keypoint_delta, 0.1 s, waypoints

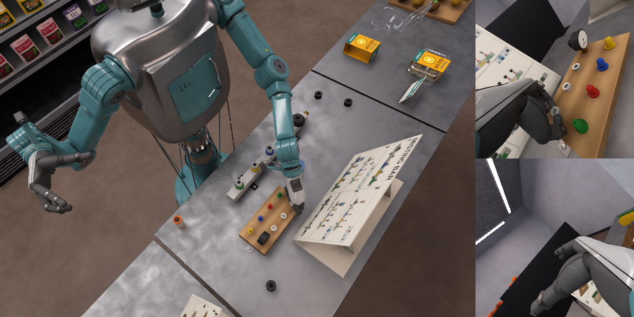R -393 548 304, 99 -6 -15, -16 -2 -99, 96, tips 15 -12 123, 21 106 124, 4 106 125. L 103 1025 430, 0 100 -1, -34 1 94, 7, tips 18 -30 107, 18 -62 108, 7 -43 74. Base. Camera 1049, -8 85 52, 100 9 0

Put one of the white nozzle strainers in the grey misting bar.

R499500500 L499501499503499498500500507t500499498i501504499m500500497 B500500500
